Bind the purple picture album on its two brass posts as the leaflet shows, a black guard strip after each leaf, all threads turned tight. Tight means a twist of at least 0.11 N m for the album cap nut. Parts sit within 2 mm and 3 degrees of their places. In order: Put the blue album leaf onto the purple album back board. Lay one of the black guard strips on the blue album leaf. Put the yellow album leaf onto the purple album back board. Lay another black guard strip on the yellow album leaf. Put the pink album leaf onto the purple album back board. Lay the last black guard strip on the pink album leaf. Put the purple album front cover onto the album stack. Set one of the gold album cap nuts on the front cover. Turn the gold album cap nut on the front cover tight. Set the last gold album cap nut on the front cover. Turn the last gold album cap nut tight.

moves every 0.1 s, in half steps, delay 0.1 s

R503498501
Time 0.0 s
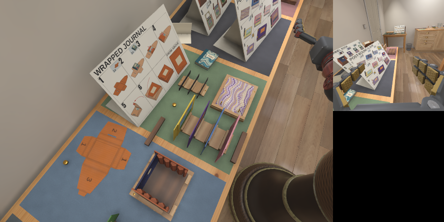C563 R615600370531523592595503468132e606480298

B499504500
B495514500
B491526501
B488535501
B488537502
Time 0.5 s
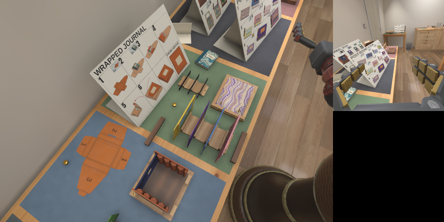C563 R613600364531523592595503468132e605480293

R499496494 B489533501
B492523501
hold
hold
hold
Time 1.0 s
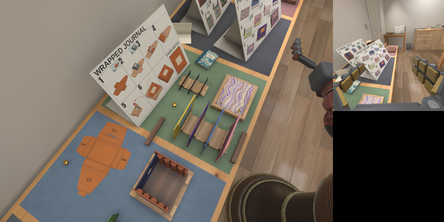C563 R607599350531523592595503468132e600481279

hold
hold
hold
hold
hold
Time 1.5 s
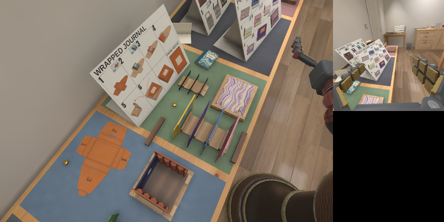C563 R608599351531523592595503468132e600480279

hold
hold
hold
R503502498e497508502
R503516498e497522502
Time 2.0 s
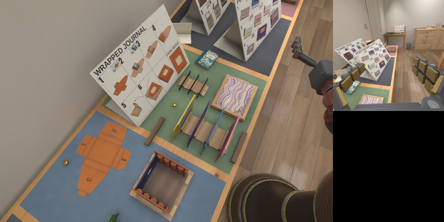C563 R608600351531523592595503468132e600481279

R502536499e495540503
R503550501e493554504
R503552501e494558506
R503548501e496554505
R503544501e497550502
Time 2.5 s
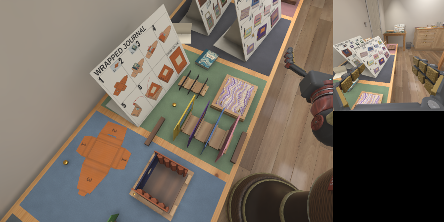C563 R608611351531523592595503468132e599490280

R503540501e500544500
R504528500e507534496
hold
hold
hold
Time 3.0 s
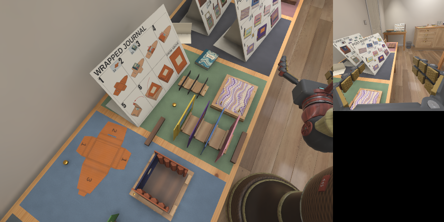C563 R608618351531523592595503468132e600499279

hold
hold
R500500500500502500460
R497500499502510503460
R492500498503522510460
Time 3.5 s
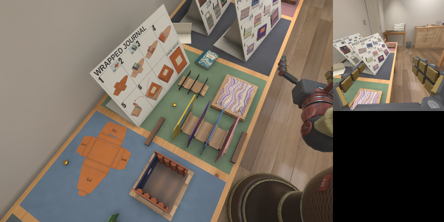C563 R608618351532523592594503467132e600499279

R481500495508544516500
R470502493509562523460
R463504489509574527460
R462506488509578527460
R462508488510580529460
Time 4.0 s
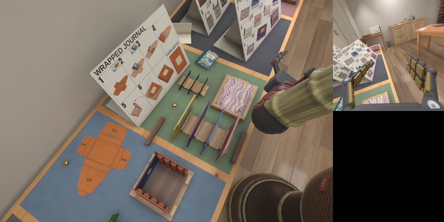C563 R601619349566526571567521429101e591504280

R462510488512582528460
R462512488512582528460
R461512486511582526460
R461512486511580526460
R459512487511582526464
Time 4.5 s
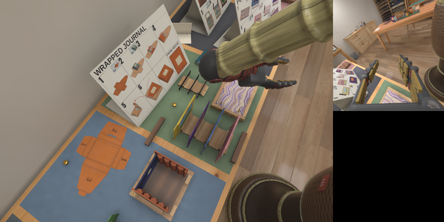C563 R590623346590540516500537407055e584514293

R459514487511582526500
R459514487508582525500
R459516487508582525500
R456516489507584526500
R455516487504584526500
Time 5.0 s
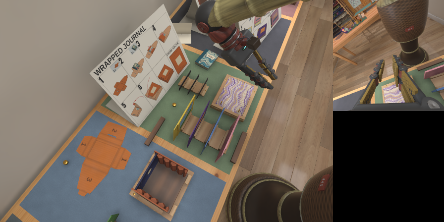C563 R578627343570560461433537435024e589522308

R455516487502584527500
R453518488501584525500
R451518488499584526500
R450530486498582527500
R450540483498578527500
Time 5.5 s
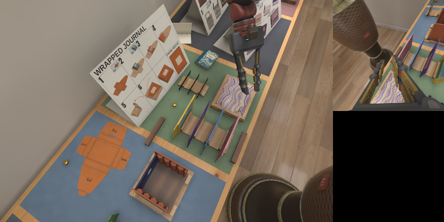C563 R566633340515570430402518497024e602520319

R453554480497572525500
R454560479496562524500
R465552481494548518500
R477534486497532511500
R490516492500516507500
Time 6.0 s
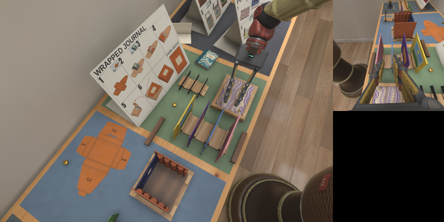C563 R555646336466565432411502546024e612521322

hold
hold
hold
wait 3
R500494493
hold
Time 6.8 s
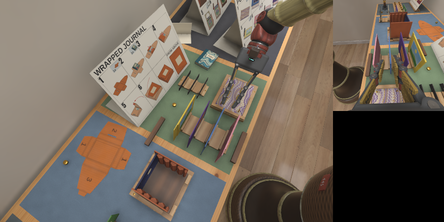C563 R554647335462564434413500550024e613522323

R501494495
hold
R501496497
hold
R499500498
R497512502
R491524501500498500496
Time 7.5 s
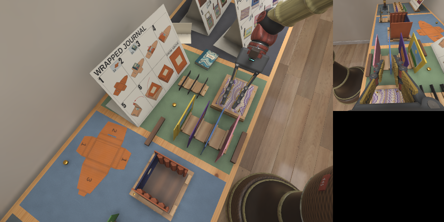C563 R554647335462564434413500550024e613521322

R486536492
R482536483
R486528476
R490514480502500499480
R496504486
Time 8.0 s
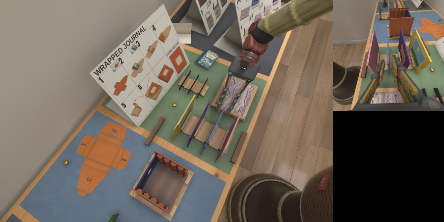C563 R550656332462564433413500549019e610528324

R499500494
hold
hold
R501488497
R502476499500502500500
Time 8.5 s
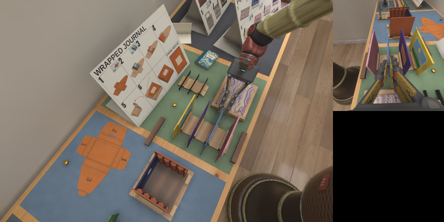C563 R550656331463564433413500549004e609528323

R508452509497504499500
R518436522492506498500
R535422542482512494500
R547418563475518494500
R556420574470520493500
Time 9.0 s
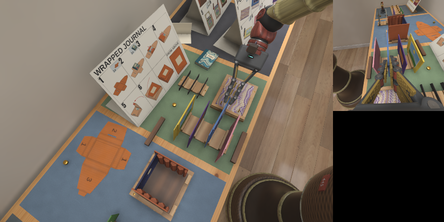C563 R554643337460560431416506555004e613522323

R559428574467522492500
R558452565463528489500
R561476554458532488500
R562498544452534487500
R562510544451536485500
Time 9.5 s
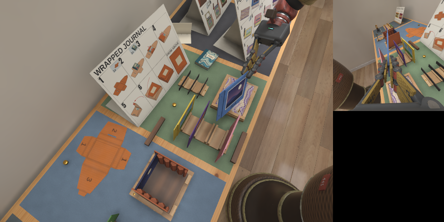C563 R569631355448542426433533566004e627526334

R560518538450538486500
R560522534450538486500
R556532520451538485500
R552544508451538485500
R547554497451538485500
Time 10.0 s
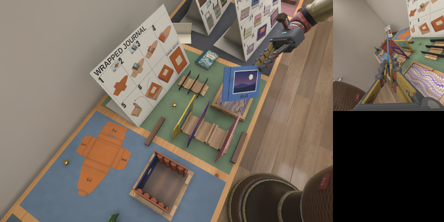C563 R584637364428519433461568562004e642541344

R547560493451538485500
R546562491451538485500
R548564490451538485500
R546564491451536485500
R543568490453536484500
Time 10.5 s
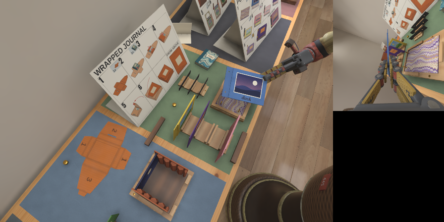C563 R596653363411505456488593534004e657554347

R539574491453536484500
R536576490457534486500
R526562493468526489500
R517542494479516492500
R507516496490508495500
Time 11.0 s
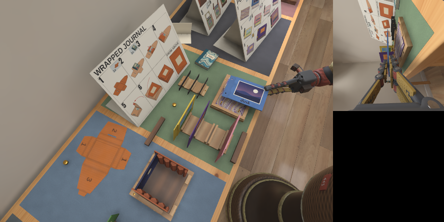C563 R604671362402504480504600500004e669567347

hold
R499496498
hold
R501496497
R501498497
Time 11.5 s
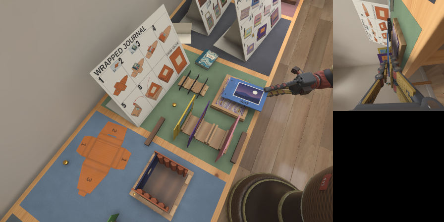C563 R605673362402505482506600497004e670568346

R501504497
R500514496501500502500
R499520494
R499522494
R498518497
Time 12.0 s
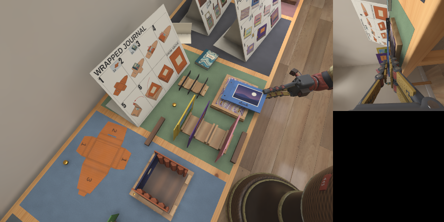C563 R605677361402505482505600497004e670572347

R500512496500500500514
hold
R501498497
hold
hold
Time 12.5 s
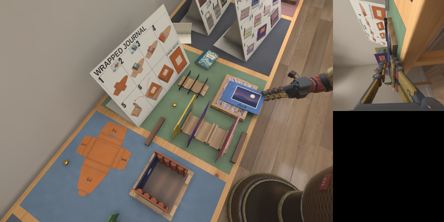C563 R605679361402505482505600497016e670575347

hold
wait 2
R509496499
R520496502
R535492504502498499500
R545488505504496495500
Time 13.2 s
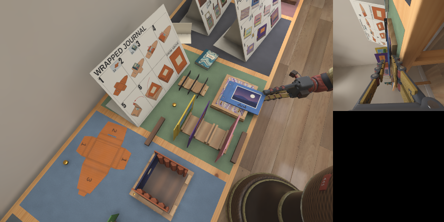C563 R607679362402505482505600497020e671575346

R542472503511490484500
R526454501519484474540
R503444501527478463540
R479446496530474456540
R451454497532472453540
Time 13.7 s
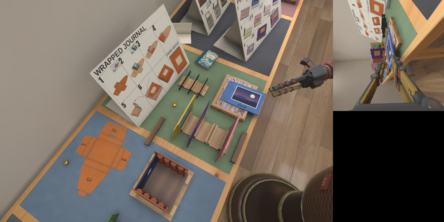C563 R614671363408527473524596513020e674558345

R431466495532470453540
R422472495532470453540
R424474497531472455540
R426476498531474455540
R428484497531474455540
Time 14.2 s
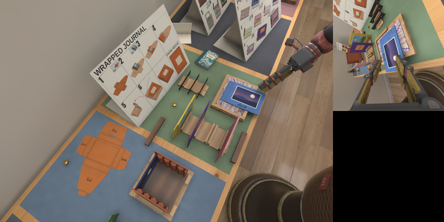C563 R596664362435568467552572546049e650526337

R433496498533472454540
R442510500533472454540
R447522502533472454540
R450528502531474455540
R453528503530474456540
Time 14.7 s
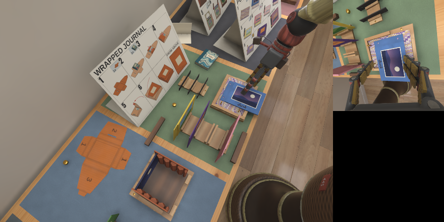C563 R581666363474595480558532575094e624513325

R455526504529476459534
R464518503523482468500
R478512499515488479500
R495504499508494490500
hold
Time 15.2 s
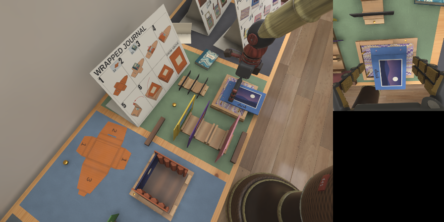C563 R571672364503600497549501587132e605515318

hold
hold
hold
hold
R500506500501500497500
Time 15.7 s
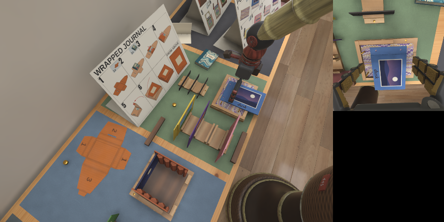C563 R571672364503600498549500587132e604515317

R502518499
R501530497501500497500
R501532497
R500524500
R500514500
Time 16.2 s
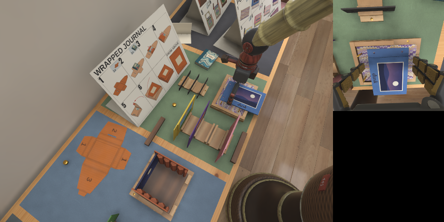C563 R571678364505600498549499587132e602520319

hold
R502500496500500500478
R501498497
R501500497
hold
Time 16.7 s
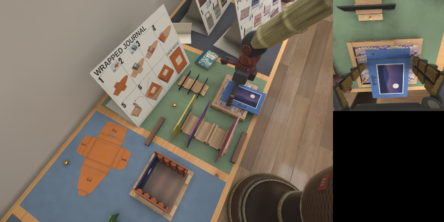C563 R571680364505600498549499587132e601522320

hold
hold
hold
hold
hold
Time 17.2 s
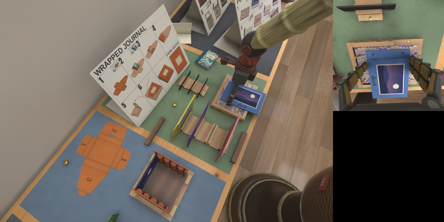C563 R571680364505600498549499587117e601522320

R501498497500500500492
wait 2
R501490497
R501480497
R500464500
R501454497500494500500
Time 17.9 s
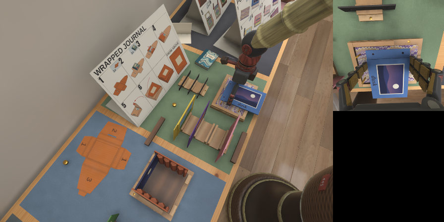C563 R571679364505600498549499587117e602521319

R500456493500482500500
R498468489500468500500
R496482486498454501500
R495490484498444501500
R496494481499440503500
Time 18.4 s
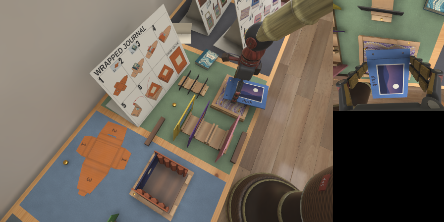C563 R571671363505600499530500595117e603515316

R497494483499440503500
R497492483499440503500
R497494483498440501500
R496498481498438501500
R496502481499438503500
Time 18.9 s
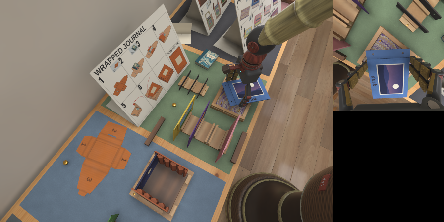C563 R570670359503600500477500597117e602512313

R496502481499440503500
R497502483499440503500
R497500483499440503500
R497502483498442501500
R497504488498452501500
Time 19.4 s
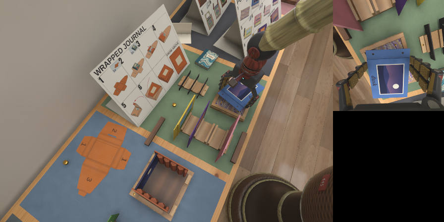C563 R568672355501600501430500571117e602512312

R499508491498464501500
R501508495501480502500
R501504497
hold
R501498497500500500500
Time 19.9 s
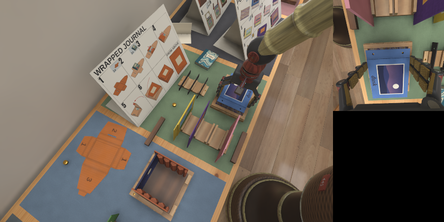C563 R568674353500600501413500550117e601513312

hold
hold
R502496499
hold
hold
R503496501
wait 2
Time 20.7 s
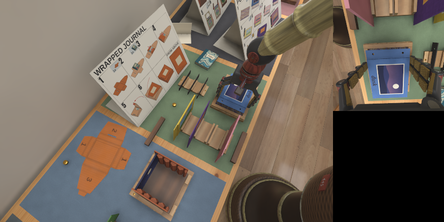C563 R568674353500600501413500550117e601513312

R502496499
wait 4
R501500497
R501504497
R501508497
R500508500
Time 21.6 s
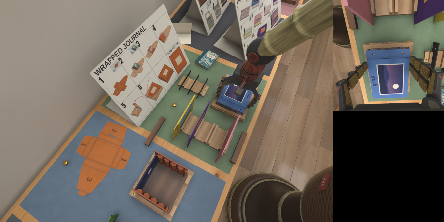C563 R568675353500600501413500550117e601514312

R502508499
R502506499
R502506499
R502496499
hold
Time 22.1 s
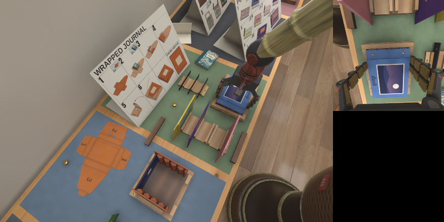C563 R568677353499600501413499550117e600515313

hold
hold
hold
hold
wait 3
R502498496
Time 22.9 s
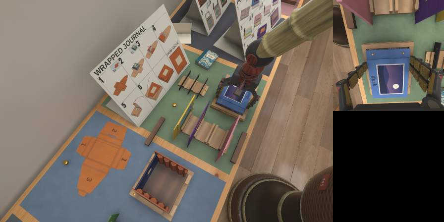C563 R568677353500600501413500550117e600515313

hold
hold
R502498499
hold
R500500500
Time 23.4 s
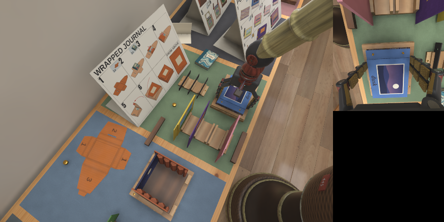C563 R568677353500600501413500550117e600515313

R500502500
R500502500
R502502499
R502502499
hold
